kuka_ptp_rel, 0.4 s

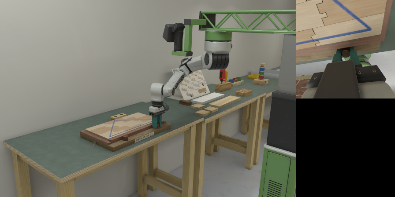R joints 34 79 -126 137 55 -76 110, 623 153 46, 1 0 -100, 3 -100 0, 28. Torso joints 505. Base. Camera -535 1408 677, 68 -69 -26, -71 -70 1

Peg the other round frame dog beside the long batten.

PTP_REL {A1 -0.10, A2 0.77, A3 0.44, A4 0.49, A5 0.72, A6 0.11, A7 0.23}
GRIP(37.5)
